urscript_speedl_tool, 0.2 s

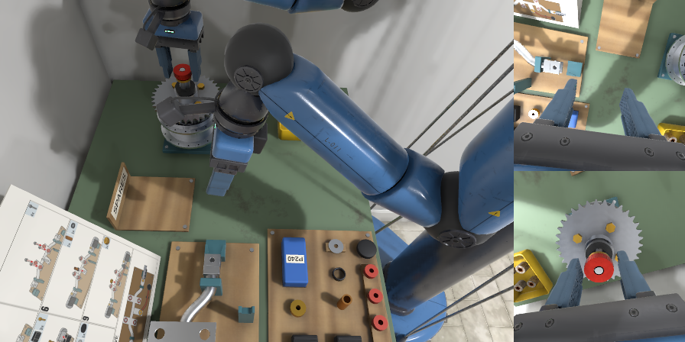R -133 481 567, 0 100 0, -99 0 15, 48. L -44 465 315, -25 97 0, 1 0 100, 60. Base. Camera 676, 3 83 56, 100 -4 0

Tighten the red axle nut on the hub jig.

speedl(in_tool([0.001, 0.002, -0.040, -0.03, 0.00, 0.00]), a=5) # right
rq_move(124) # right
speedl(in_tool([0.000, 0.000, 0.000, 0.00, 0.00, 0.00]), a=5) # left
rq_move(93) # left
set_base([0.000, 0.000, 0.00])
